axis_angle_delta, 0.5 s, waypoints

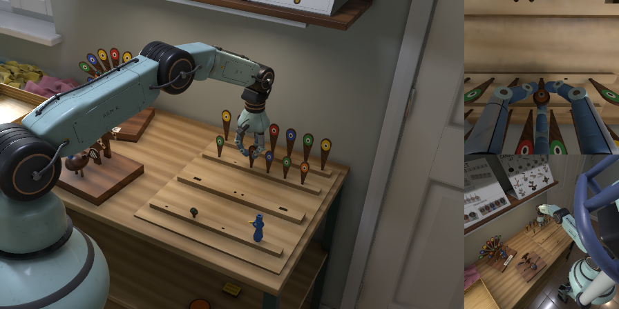R 657 -173 82, -2 0 -100, 49 87 -1, 15, tips 0 -15 146, 13 7 147, -14 8 146. Base. Camera -496 -694 919, 74 38 -56, 47 -88 3

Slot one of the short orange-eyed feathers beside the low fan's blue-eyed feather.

position: 0.0 0.0 -0.3; rotation: -0.29 -0.92 0.26 0.1; gripper: 0.0; thumb: 0.0 0.7 0.1; index: -0.8 -0.5 -0.1; middle: 0.4 -0.3 0.0
base: 0.0 0.0 0.0
